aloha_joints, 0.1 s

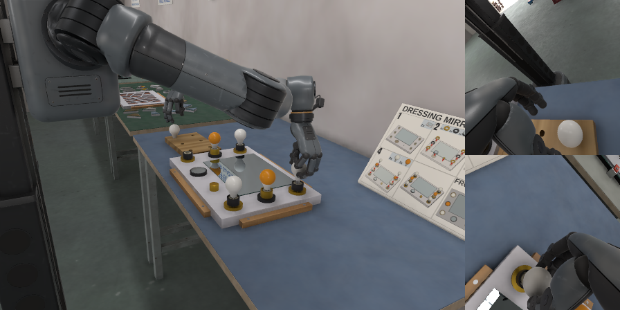R joints 57 35 -64 82 62 -97 140, 602 -118 109, -9 40 -91, 3 -91 -40, 35, tips 16 18 123, 26 71 124, 6 67 124, -13 40 60. L joints 51 83 -73 77 118 -91 -143, 436 513 126, 8 5 -100, 79 60 9, 67, tips 17 -5 123, 27 -89 124, 6 -88 124, -13 -40 67. Torso joints 739. Base. Camera 19 -869 507, 41 84 -36, 90 -44 1
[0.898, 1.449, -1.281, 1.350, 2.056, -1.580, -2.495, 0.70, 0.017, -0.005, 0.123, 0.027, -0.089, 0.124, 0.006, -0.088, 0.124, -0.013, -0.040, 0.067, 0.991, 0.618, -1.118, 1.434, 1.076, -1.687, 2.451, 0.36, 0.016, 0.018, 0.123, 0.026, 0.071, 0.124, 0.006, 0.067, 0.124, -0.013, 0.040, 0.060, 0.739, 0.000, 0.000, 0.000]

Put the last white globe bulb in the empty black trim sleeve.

[0.879, 1.419, -1.277, 1.255, 2.080, -1.593, -2.495, 0.70, 0.017, -0.005, 0.123, 0.028, -0.088, 0.124, 0.006, -0.088, 0.124, -0.013, -0.041, 0.067, 0.958, 0.575, -1.040, 1.399, 1.099, -1.762, 2.778, 0.21, 0.018, 0.038, 0.119, 0.025, 0.062, 0.122, 0.006, 0.058, 0.121, -0.013, 0.041, 0.058, 0.739, 0.000, 0.000, 0.000]
